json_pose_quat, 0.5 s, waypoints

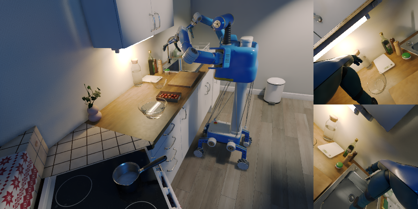R 496 -220 381, 0 0 -100, 100 0 0, 96, tips 15 -12 123, 21 106 124, 4 106 125. L 499 213 349, 7 -11 -99, -99 -9 -6, 96, tips 15 30 112, 21 -123 112, 4 -124 113. Base. Camera -226 1833 825, 44 -74 -50, -88 -45 -11
{"right": {"position": [0.496, -0.220, 0.381], "rotation": [0.001, -0.707, -0.707, 0.001], "gripper": 0.096, "thumb": [0.015, -0.012, 0.123], "index": [0.021, 0.106, 0.124], "middle": [0.004, 0.106, 0.125]}, "left": {"position": [0.499, 0.213, 0.349], "rotation": [0.016, 0.735, -0.675, 0.062], "gripper": 0.096, "thumb": [0.015, 0.030, 0.112], "index": [0.021, -0.123, 0.112], "middle": [0.004, -0.124, 0.113]}, "base": [0.000, 0.000, 0.000]}

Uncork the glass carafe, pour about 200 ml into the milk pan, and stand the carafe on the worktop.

{"left": {"position": [0.575, 0.238, 0.299], "rotation": [0.043, 0.781, -0.586, 0.212], "thumb": [0.015, 0.031, 0.111], "index": [0.021, -0.124, 0.112], "middle": [0.004, -0.125, 0.113]}}
